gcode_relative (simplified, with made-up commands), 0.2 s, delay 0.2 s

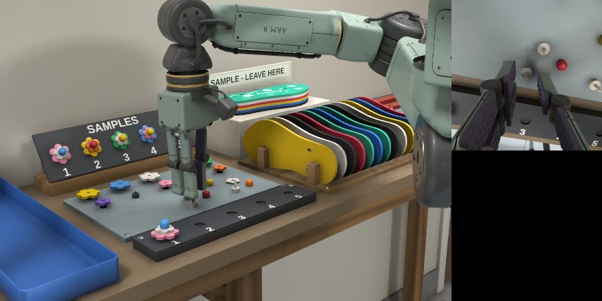R 626 95 42, 0 0 -100, 24 -97 0, 24. Base. Camera -99 581 357, 76 -58 -29, -61 -79 -3

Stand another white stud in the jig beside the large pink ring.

G91 G1 X0.3 Y0.4 Z-3.9
